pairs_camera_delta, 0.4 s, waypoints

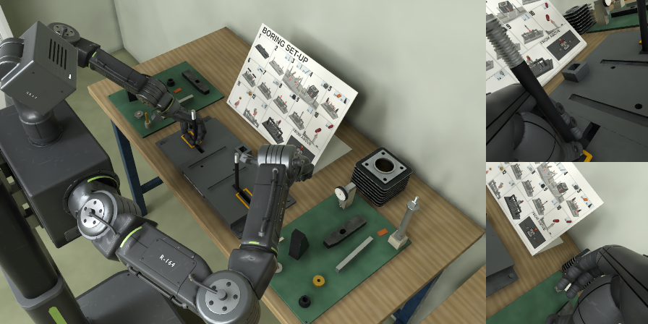R 109 47 1147, 0 65 76, 54 -64 55, 26, tips 13 20 105, 20 59 105, 5 59 105, -9 33 55, -18 33 50. L -148 -67 1527, 14 83 54, -98 17 -2, 3, tips 13 -31 104, 20 -44 105, 5 -48 105, -9 -36 47, -18 -35 42. Base. Camera 1162, 0 -65 -76

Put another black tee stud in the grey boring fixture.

R: position x=+0 y=+0 z=+0 grip=+1 thumb thumb_x=+0 thumb_y=+0 thumb_z=+0 middle middle_x=+0 middle_y=+0 middle_z=+0 ring ring_x=+0 ring_y=+0 ring_z=+0 little little_x=+0 little_y=-1 little_z=+0 | L: position x=+8 y=+9 z=-7 grip=-3 thumb thumb_x=+1 thumb_y=-11 thumb_z=-4 index index_x=-1 index_y=+4 index_z=-2 middle middle_x=+0 middle_y=+6 middle_z=-3 ring ring_x=+0 ring_y=+0 ring_z=+0 little little_x=+0 little_y=+0 little_z=+0 | base forward=+0 left=+0 turn_left=+0.0
